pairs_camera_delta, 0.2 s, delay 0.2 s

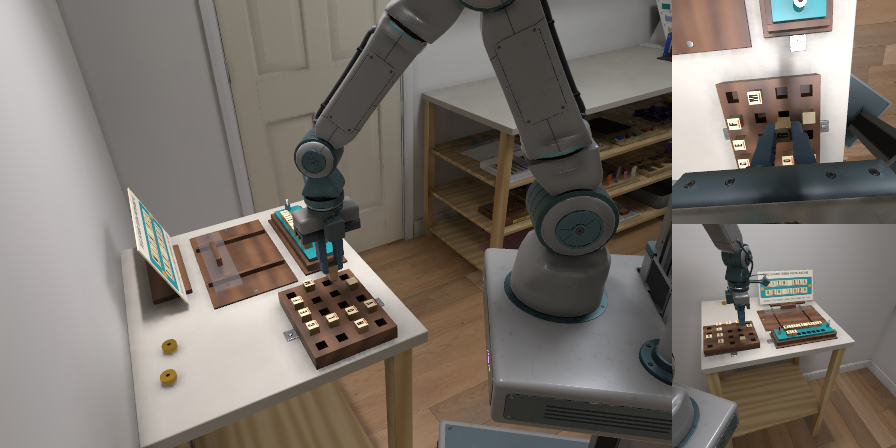R -9 75 897, 8 86 51, 91 -27 31, 18. Base. Camera 615, -8 -86 -51

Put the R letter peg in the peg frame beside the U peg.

position x=-20 y=-61 z=+65 rotation rx=-0.1 ry=+0.0 rz=+0.1 grip=-18 | base forward=+0 left=+0 turn_left=+0.0
